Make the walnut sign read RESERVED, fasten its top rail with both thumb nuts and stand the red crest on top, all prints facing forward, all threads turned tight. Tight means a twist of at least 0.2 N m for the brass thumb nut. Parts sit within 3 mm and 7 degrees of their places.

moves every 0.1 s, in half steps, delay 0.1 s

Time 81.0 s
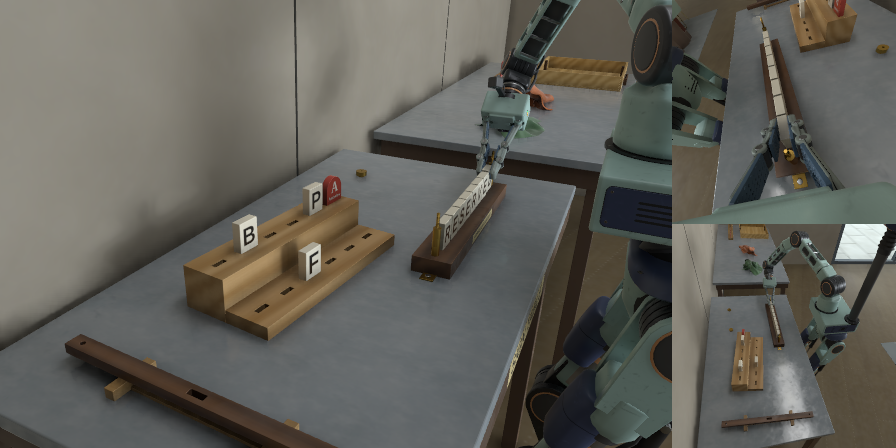C525 R582604554466566433411499545015e622493542

hold
hold
R500506500501500499521
hold
hold
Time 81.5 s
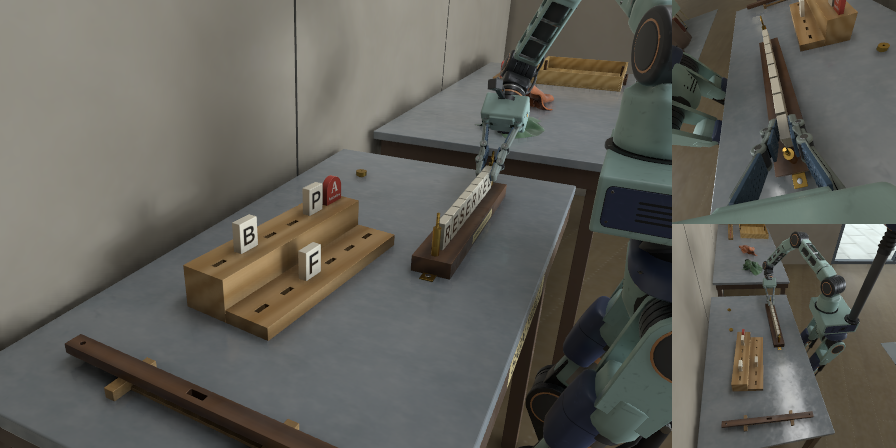C525 R582605554466566433411500545022e622494543

hold
hold
hold
R500486500
R499462499e509474489
R492442488500498500514
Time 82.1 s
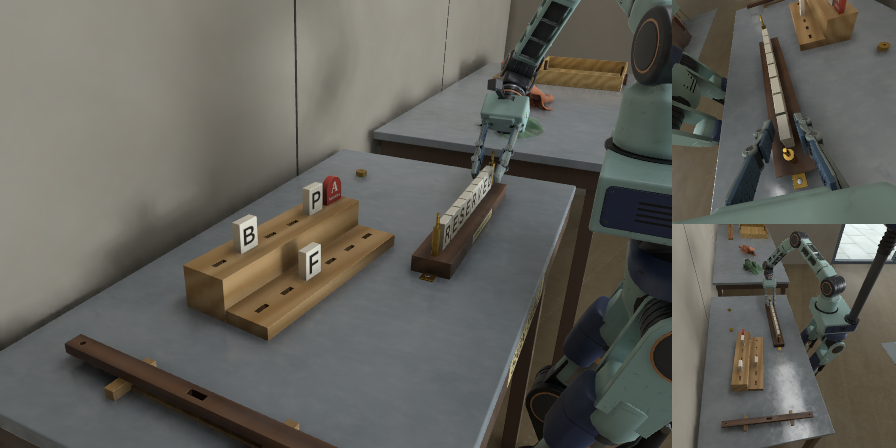C525 R582604554466566433411500545036e622493542

R480434469500494500500
R462444448500482500500
R452466427499468501500
R448486420497454500500
R448496423499444499500
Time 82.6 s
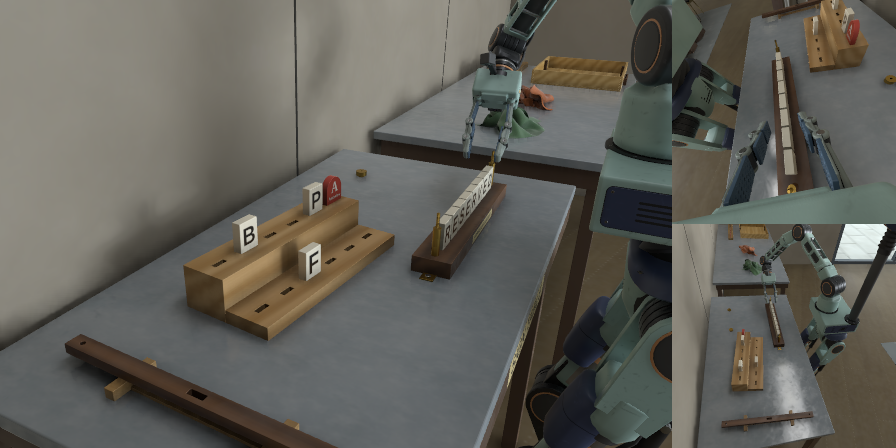C525 R574590542475566429405499532050e617480536

R449500424499440499500
R452500425499436499500
R455502430499438499500e421508483
R450502429499436501500
R452502430500438500500
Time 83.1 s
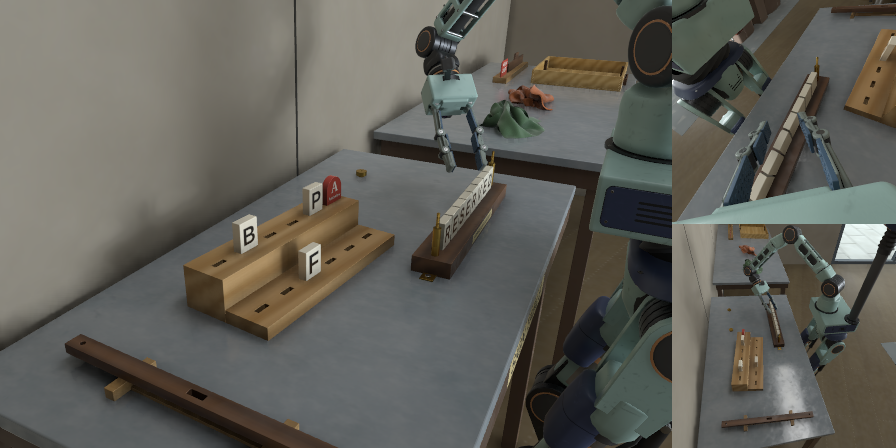C525 R561589521518566427403500476050e595480532

R452500427500438500500
R452500427499438499500
R452502430499438499500
R449502430500438500500
R450500432500440500500
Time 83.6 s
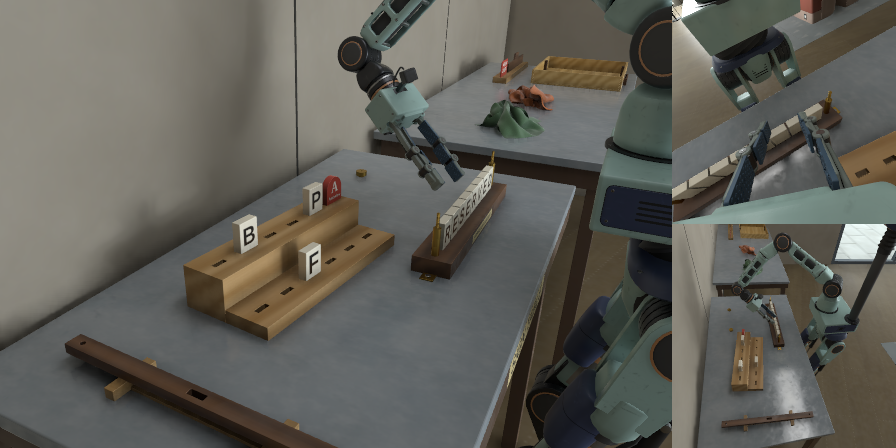C525 R548590501557565450434500425050e570484520

R450500429500438500500e425522433
R449502427500438500500
R449502430500438500500
R448502429500438500500
R448502429500438500500
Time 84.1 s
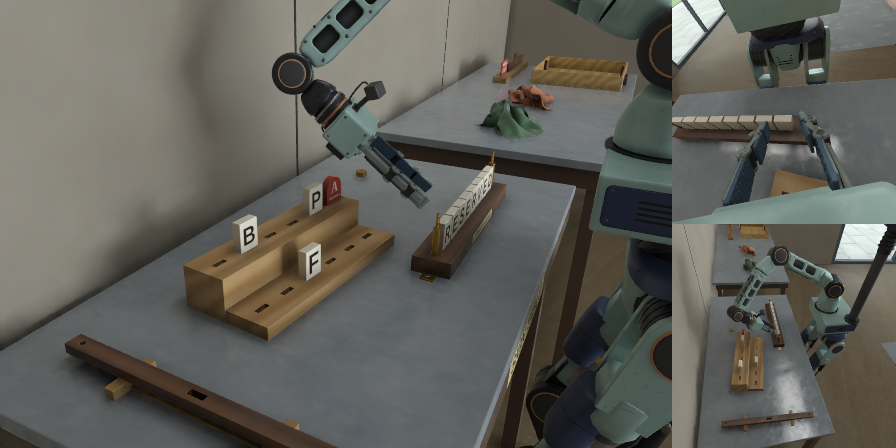C525 R534590481575565491488500401050e549489500

R449500430500438500500
R450500429500438500500
R448502429500438500500e468526407
R449502430500438500500e477524410
R448500429500438500500e484520406
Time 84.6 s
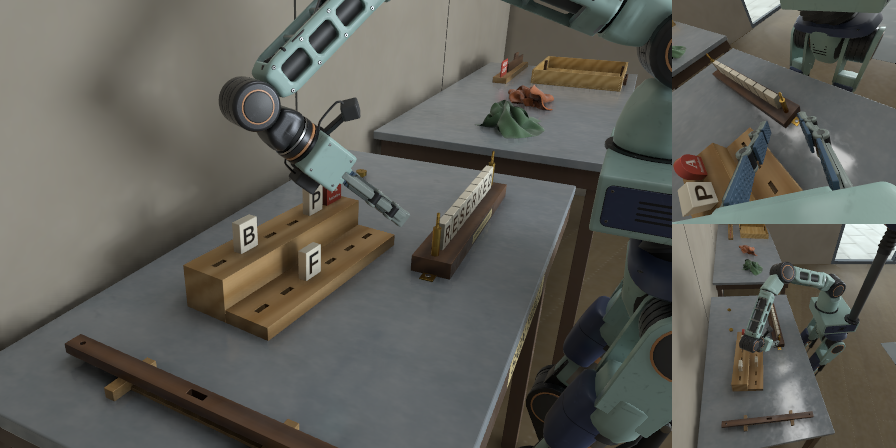C525 R520590462568565535546500411050e536496474

R449500427501438501500e491516408
R448502429501438501500
R446502427500436500500e507504404
R445500426500436500500e515494404
R446498427500436500500
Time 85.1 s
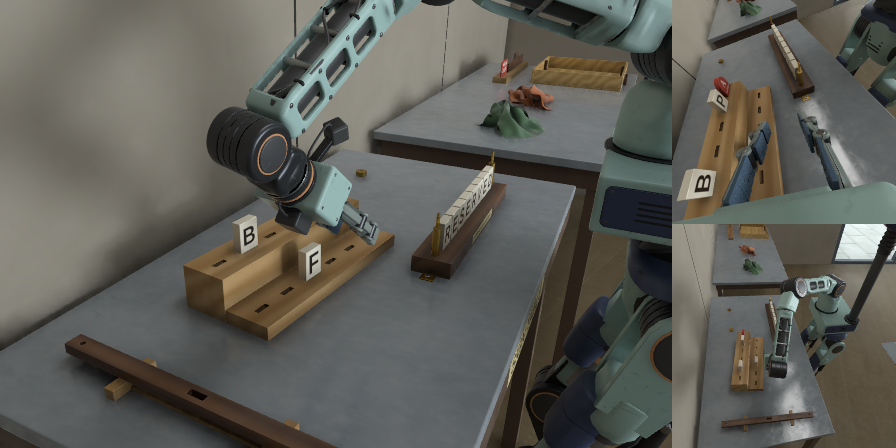C525 R506591442536564567588500453050e535500448

R448500429500438500500
R446502427500436500500
R446502427500438500500
R445502426500436500500
R446502427500438500500e514488476
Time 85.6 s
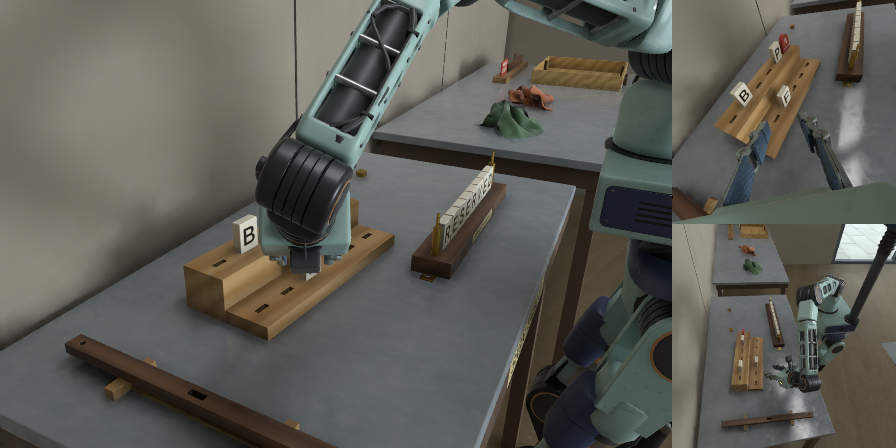C525 R491591421491564576599499512050e539499429

R446500424499436501500e512484486
R446500424499436501500e512480492
R446502424500438500500e509484495
R445506423500440500500
R448514423499446499500
